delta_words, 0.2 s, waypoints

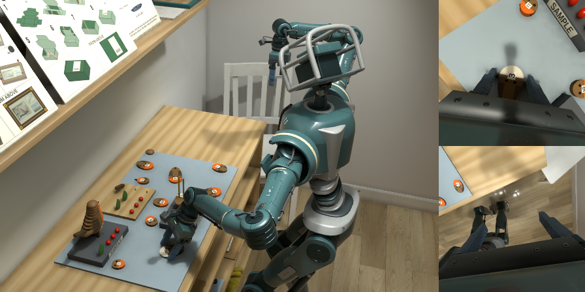R 253 792 1812, 0 100 0, 45 0 89, 110. L -146 1104 1134, -43 88 -18, -39 0 92, 64. Base. Camera 1979, 1 53 85, 100 -2 0

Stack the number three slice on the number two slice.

R right 0 L right 0 close 19 B500500500
